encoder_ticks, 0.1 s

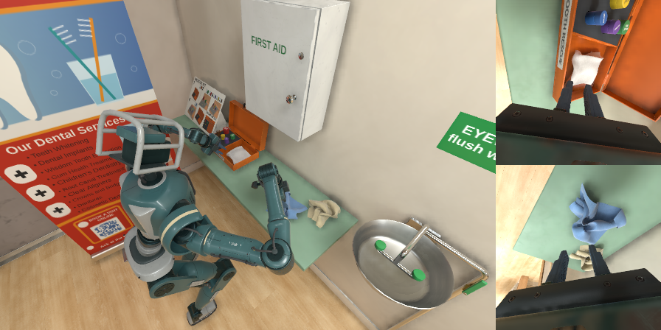R joints 108 59 -92 118 -97 95 -88, 454 -270 144, 33 -15 -93, 56 82 7, 39. L joints 88 67 -81 137 57 -82 -18, 441 229 108, 64 0 -77, 77 1 64, 22. Torso joints 265. Base. Camera -4 -684 935, 41 60 -69, 81 -59 -4
3276,2722,1002,3391,946,3124,1051,39,3047,2805,1125,3611,2694,1114,1846,22,265,0,0,2048

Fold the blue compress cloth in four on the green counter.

3262,2722,1004,3417,914,3097,1146,39,3047,2805,1125,3611,2694,1114,1846,22,265,0,0,2048
